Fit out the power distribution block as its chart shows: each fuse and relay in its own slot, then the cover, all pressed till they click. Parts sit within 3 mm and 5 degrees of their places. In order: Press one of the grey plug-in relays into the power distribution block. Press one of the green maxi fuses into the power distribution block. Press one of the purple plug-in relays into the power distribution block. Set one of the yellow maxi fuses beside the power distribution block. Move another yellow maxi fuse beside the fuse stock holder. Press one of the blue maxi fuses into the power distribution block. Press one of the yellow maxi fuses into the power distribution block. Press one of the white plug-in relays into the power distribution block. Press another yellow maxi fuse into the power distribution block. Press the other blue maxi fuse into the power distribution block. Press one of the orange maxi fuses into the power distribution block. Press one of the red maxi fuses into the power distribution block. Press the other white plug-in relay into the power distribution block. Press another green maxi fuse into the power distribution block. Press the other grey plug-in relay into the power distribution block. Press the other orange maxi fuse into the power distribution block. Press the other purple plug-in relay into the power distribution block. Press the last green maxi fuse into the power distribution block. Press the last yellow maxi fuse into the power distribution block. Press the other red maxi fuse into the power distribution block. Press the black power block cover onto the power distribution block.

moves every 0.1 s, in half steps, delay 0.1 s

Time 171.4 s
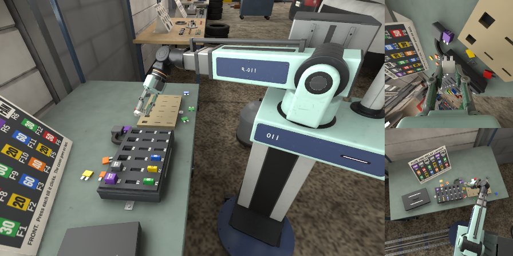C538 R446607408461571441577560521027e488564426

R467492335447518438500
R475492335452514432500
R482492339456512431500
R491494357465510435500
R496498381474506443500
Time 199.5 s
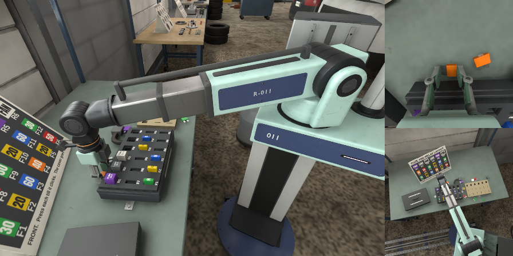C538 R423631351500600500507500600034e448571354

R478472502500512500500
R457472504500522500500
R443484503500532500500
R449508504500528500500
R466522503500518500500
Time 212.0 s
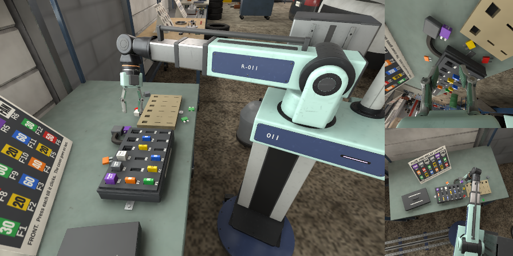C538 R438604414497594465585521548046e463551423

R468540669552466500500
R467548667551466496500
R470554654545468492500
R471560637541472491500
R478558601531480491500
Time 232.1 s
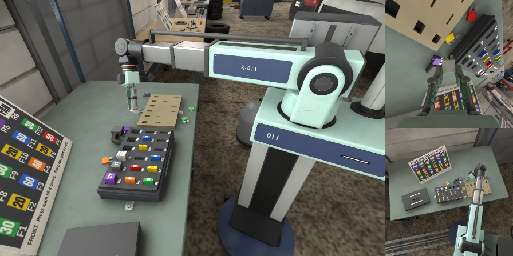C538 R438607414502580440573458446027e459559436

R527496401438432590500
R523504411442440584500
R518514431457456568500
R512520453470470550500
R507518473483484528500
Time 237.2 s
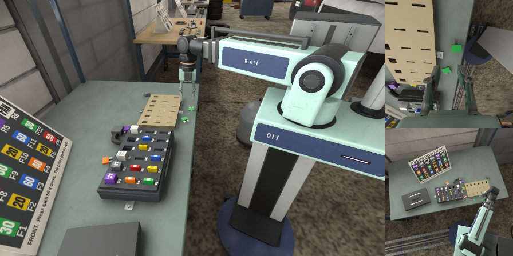C538 R494615451498600495600502504039e514557437

R512538513
R503520503504500499500
hold
R500502500
hold
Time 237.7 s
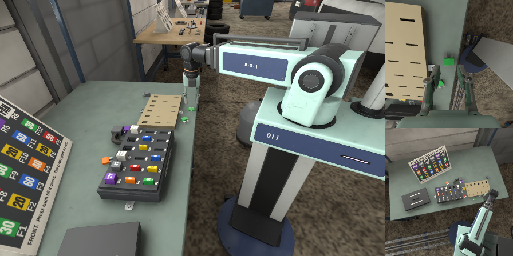C538 R497621453500600500600500506039e515561436

hold
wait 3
R501518502500504500500
R499534504500506500500
R499546504
R501548502
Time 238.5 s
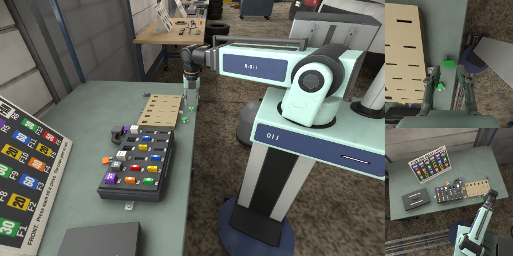C538 R497625454500600500600500503039e515564437

R500540500
R500532500
R500522500
R500514500
hold
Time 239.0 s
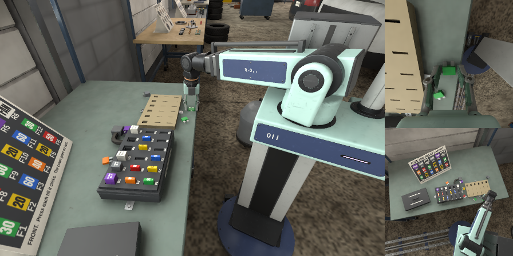C538 R497631454500600500600500503039e514569437

hold
R500504500500500500486
hold
hold
R498504501500500500500
hold
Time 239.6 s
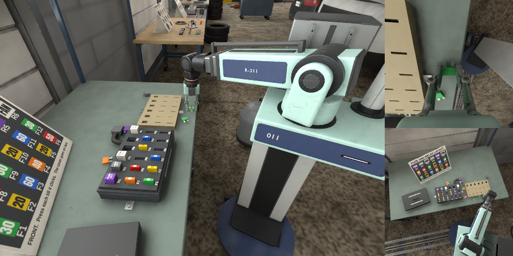C538 R497631454500600500600500503028e514569437

hold
R497490505500504500496
R496476516500510500500
R490470538500524500500
R487474558500536500500
R483490565500540500500
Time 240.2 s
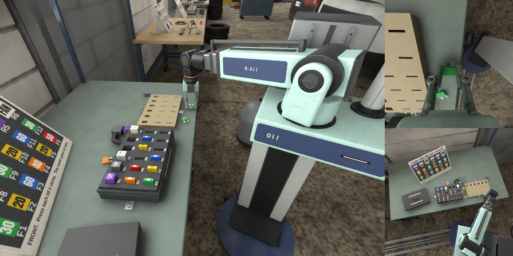C538 R495627459500600500600500492028e513566441

R485506558500536500500
R490518540500526500500
R494524522
R496520509
R499514502
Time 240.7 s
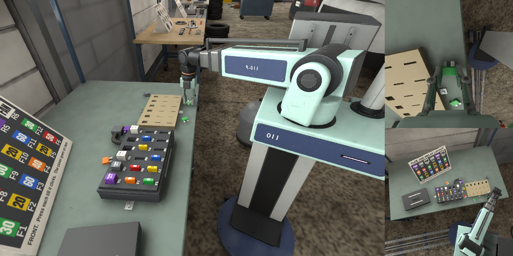C538 R493630467500600500597500475028e510569449

hold
R500504500
hold
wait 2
R500500500500502500512
hold
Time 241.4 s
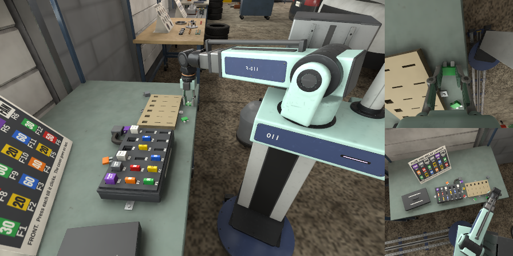C538 R493631467500600500597500475028e510570449

hold
hold
R500492500
R500474500
R499452498509500495500
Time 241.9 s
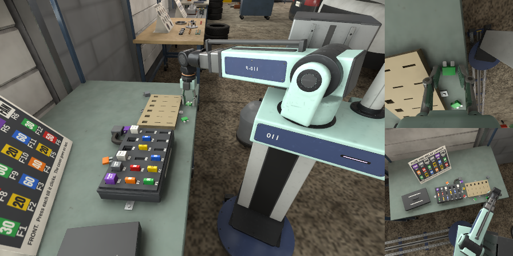C538 R493630467500600500597500474041e510569449

R498434492526500489500
R496434487545500483500
R495446481564500482500
R495470483563498487500
R496494487548498493500
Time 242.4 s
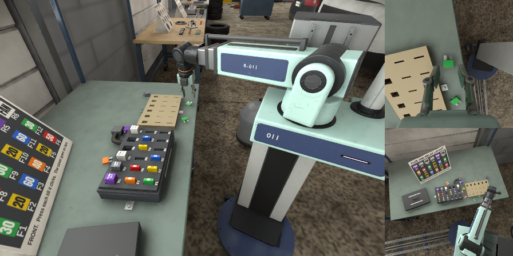C538 R493619464510595529597498474041e507562432

R498508492528498496500
hold
hold
hold
hold
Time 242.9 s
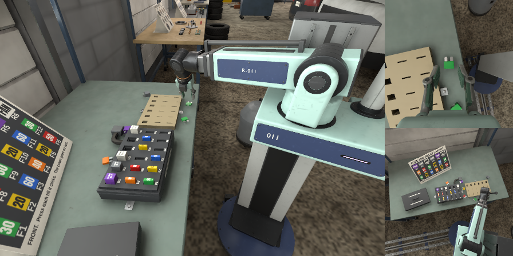C538 R492620463511591541597500475041e506564426

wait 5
R499518498500498500500
R499536498500496500500
R499548498
R500548500
R500540500
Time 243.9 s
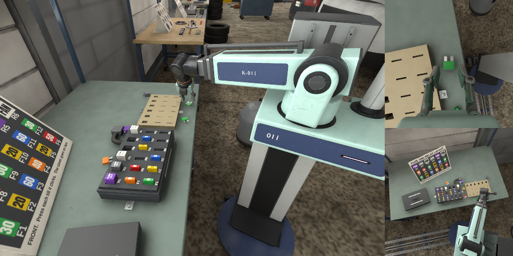C538 R492626463510591541597500476041e507570425

R500532500
R500522500
R500514500
hold
R500504500
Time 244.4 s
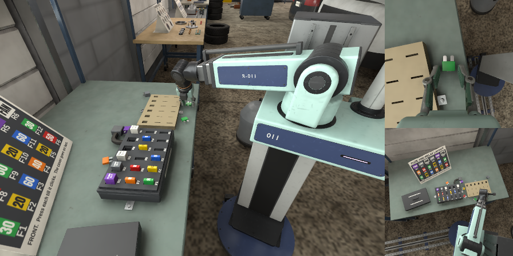C538 R492630463510591541597500476041e506573425

R500504500500500500490
R500504500500500500490
R500504500500500500490
R498506501500500500490
hold
hold
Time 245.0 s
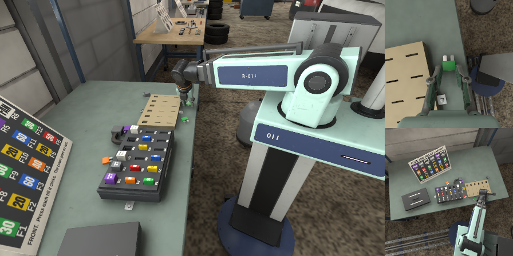C538 R493630463510591541597500476030e506573425

hold
hold
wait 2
R498486499498500501500
R496464493496500501500
R490430472488502503500
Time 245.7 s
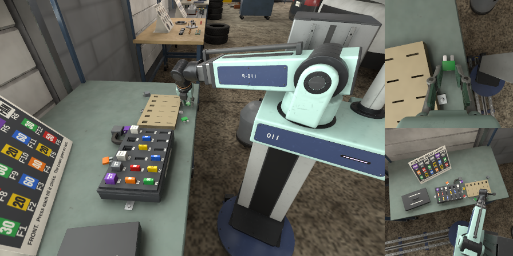C538 R492629463510591541597500476028e506571425

R481406445477502506500
R468404413463502510500
R458414387451504511500
R450430366444502514500
R448444357437502513500
